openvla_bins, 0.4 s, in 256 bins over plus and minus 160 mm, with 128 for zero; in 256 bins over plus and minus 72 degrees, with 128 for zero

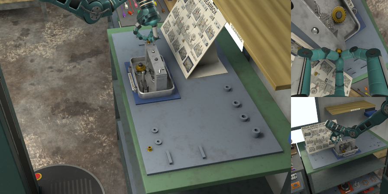R 14 -243 1681, 0 74 67, -53 -57 63, 5, tips 0 -11 135, 11 6 137, -8 5 135. Base. Camera 1941, -1 -75 -66

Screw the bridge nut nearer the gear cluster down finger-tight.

127 127 126 127 65 73 13 128 127 130 131 130 130 125 130 130 128 128 128
